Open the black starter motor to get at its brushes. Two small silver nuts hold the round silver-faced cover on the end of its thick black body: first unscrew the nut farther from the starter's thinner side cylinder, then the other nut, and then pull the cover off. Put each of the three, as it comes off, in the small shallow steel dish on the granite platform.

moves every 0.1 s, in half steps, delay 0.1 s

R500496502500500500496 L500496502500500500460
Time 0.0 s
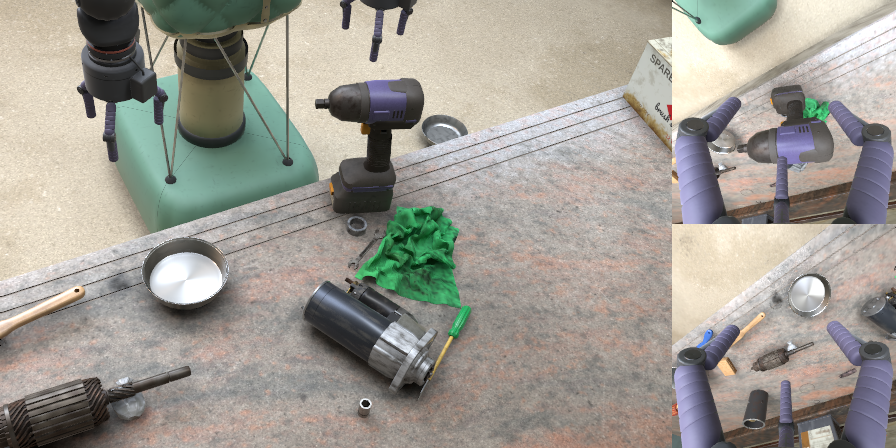C548 R444713479500600500588500547102e417603547 L542720559500600500588500547102e546592616

R514508501 L499476494498502500460
R536528496500500500490 L498446482496504498460
R560552494 L495436450491508495500
R575568490498500500497 L492452416485514491500
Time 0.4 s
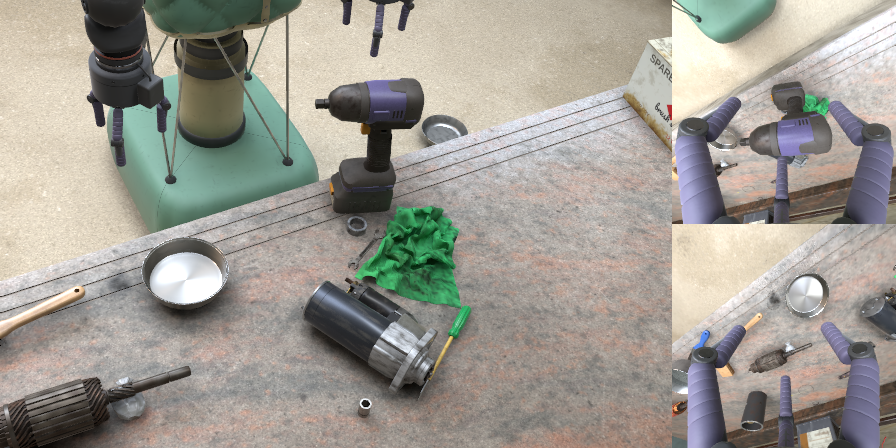C548 R449718479500600500588500547092e420607545 L541713555501600498589500545095e545589618

R579580490 L487478387481518490460
R573592491 L485490375479520490460
R558600494 L485494371477522490460
R540608496 L485498371477522488467
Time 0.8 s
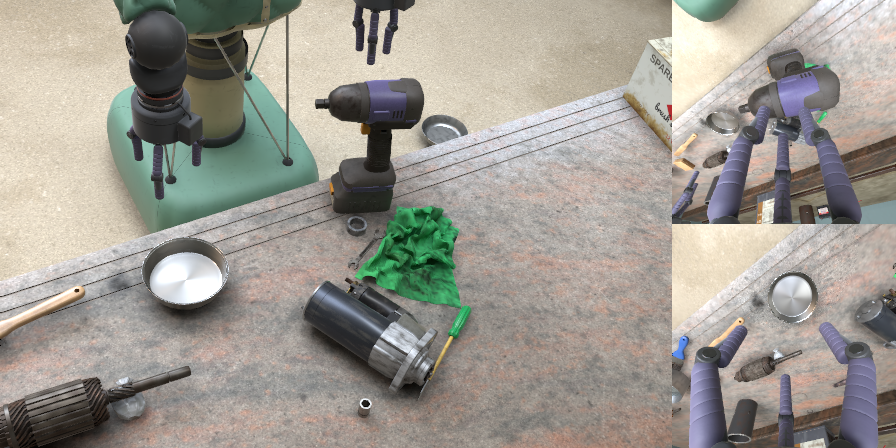C548 R462734477500600500588500547089e430620538 L539711534506599486594499535030e540593609

R526606497 L485502371477522488500
R518600498 L487506371477522488487
R510574501 L487516373475520490500
L488532377477520488500
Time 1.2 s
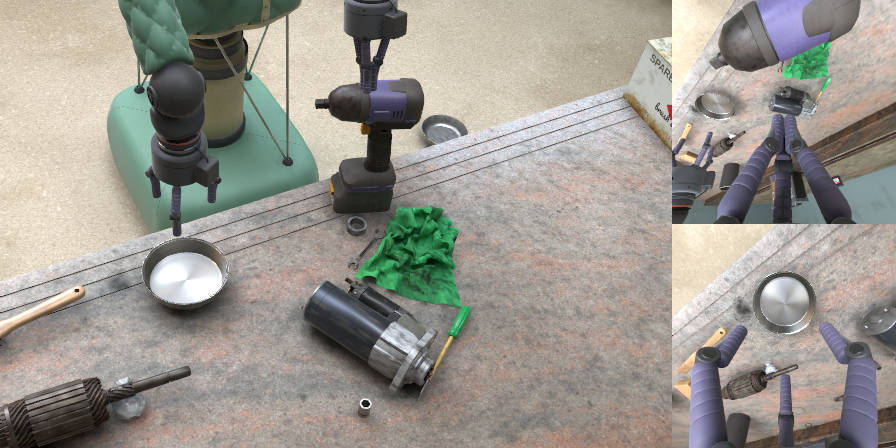C548 R465754476500600500588500547089e434634534 L536713507510595470598496521002e535602598

R502508502 L488550383477520490500
L488562385477520490500
L489570387477520490500
L489572387477520490500
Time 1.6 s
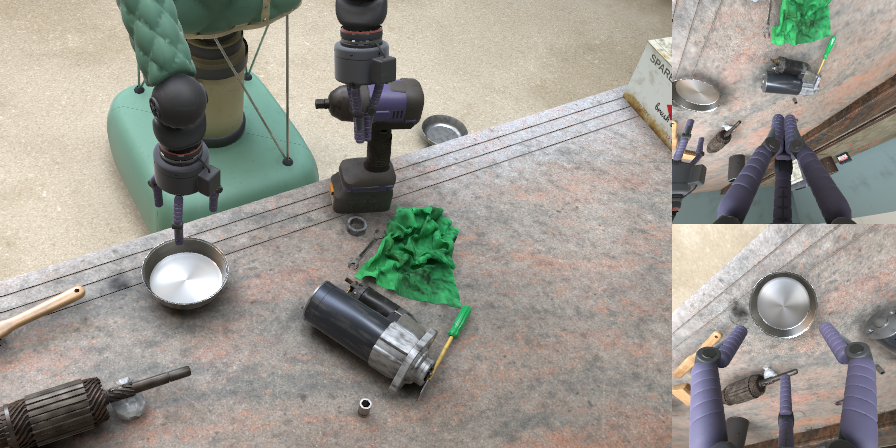C548 R466754476500600500588500547089e434635534 L534722489511590459599492511002e531617587

L489574389479520488500
L489574391479518490500
L492570396479516490500
L493562408481514492500
